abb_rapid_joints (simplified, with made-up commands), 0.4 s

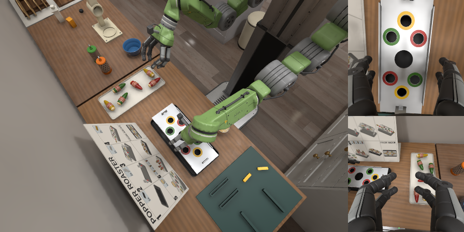R joints 5 -24 85 73 43 -112 119, 592 -211 1115, 67 6 -74, 9 -100 0, 40, tips 18 -27 146, 18 28 147, -18 28 147, -18 -28 146. L joints -4 30 51 17 54 -118 47, 649 96 951, 1 -25 -97, -100 -3 0, 126, tips 18 78 144, 18 -80 143, -18 -80 143, -18 79 144. Torso joints 740. Base. Camera 802 230 1674, -21 -31 -93, -78 62 -3
T_ROB_R: MoveAbsJ [4.6,-24.4,84.7,72.9,42.8,-111.6,119.5], v10, fine, tool0;
T_ROB_R: g_MoveTo 39.5;
T_ROB_R: Set_thumb [18.4,-27.5,146.3];
T_ROB_R: Set_index [18.4,28.0,146.5];
T_ROB_R: Set_middle [-18.4,28.1,146.5];
T_ROB_R: Set_ring [-18.4,-27.7,146.5];
T_ROB_L: MoveAbsJ [-3.8,30.3,50.7,16.7,54.3,-117.7,47.1], v10, fine, tool0;
T_ROB_L: g_MoveTo 126.1;
T_ROB_L: Set_thumb [18.4,78.4,144.1];
T_ROB_L: Set_index [18.4,-79.9,143.2];
T_ROB_L: Set_middle [-18.4,-79.6,143.3];
T_ROB_L: Set_ring [-18.4,78.7,144.0];
Set_torso [740.3];
Set_base [0.0,0.0,0.0];

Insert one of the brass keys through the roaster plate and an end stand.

T_ROB_R: MoveAbsJ [4.6,-24.3,84.5,72.9,42.7,-111.3,119.3], v10, fine, tool0;
T_ROB_R: g_MoveTo 39.8;
T_ROB_R: Set_thumb [18.4,-27.7,146.3];
T_ROB_R: Set_index [18.4,28.3,146.6];
T_ROB_R: Set_middle [-18.4,28.3,146.6];
T_ROB_R: Set_ring [-18.4,-28.0,146.5];
T_ROB_L: MoveAbsJ [8.4,6.4,72.1,24.5,66.1,-120.1,49.8], v300, fine, tool0;
T_ROB_L: g_MoveTo 114.3;
T_ROB_L: Set_thumb [18.4,69.2,146.3];
T_ROB_L: Set_index [18.4,-60.2,146.2];
T_ROB_L: Set_middle [-18.4,-59.2,146.3];
T_ROB_L: Set_ring [-18.4,58.3,146.5];
Set_torso [741.4];
